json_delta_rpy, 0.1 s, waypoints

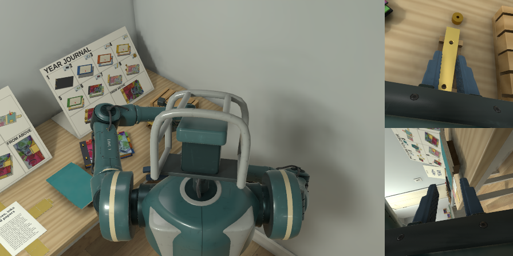R 294 166 64, 0 99 -17, 6 -17 -98, 34. L 579 149 29, 48 56 -67, 76 -65 -1, 22. Base. Camera -556 30 1071, 73 -1 -68, -1 -100 0

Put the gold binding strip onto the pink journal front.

{"right": {"rotation": {"roll": -0.3, "pitch": 0.2, "yaw": 0.3}}, "left": {"position": {"x": 0.0, "y": 0.0, "z": 4.0}, "rotation": {"roll": -0.1, "pitch": -0.3, "yaw": 0.2}, "grip": 0.00}, "base": {"forward": -0.5, "left": -0.3, "turn_left": 0.0}}
